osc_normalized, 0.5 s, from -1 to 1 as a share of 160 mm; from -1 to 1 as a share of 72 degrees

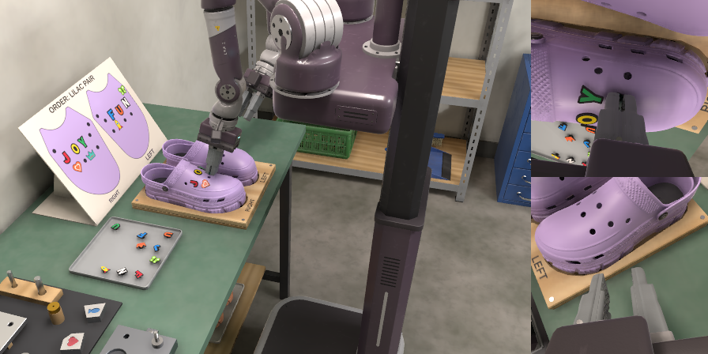R 327 -183 141, 28 65 -70, 94 -33 7, 24. L 327 55 110, 21 18 -96, -98 1 -21, 3. Base. Camera -174 1099 903, 26 -77 -58, -95 -31 -1

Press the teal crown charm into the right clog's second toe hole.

[0.000, 0.000, 0.000, 0.000, 0.000, 0.000, 0.49, 0.001, -0.024, 0.001, 0.099, 0.002, 0.020, 0.86, 0.000, 0.000, 0.000]
